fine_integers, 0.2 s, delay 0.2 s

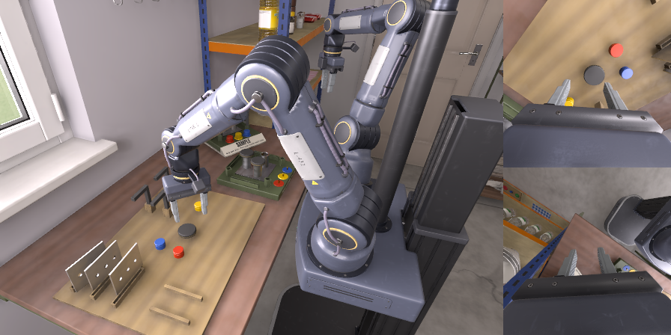R 191 -483 1114, 0 0 -100, -58 82 0, 40. L 451 179 939, 0 0 -100, 72 69 0, 64. Base. Camera 112 713 1482, 26 -80 -54, -95 -31 2
19111,-48345,111366,-9512,29938,44,3995,45098,17915,93892,12269,28911,-6,6428,0,0,0

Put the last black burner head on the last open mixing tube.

19116,-48349,111363,-9512,29940,47,3995,45583,19362,91774,12260,28915,53,6428,6,2,-1
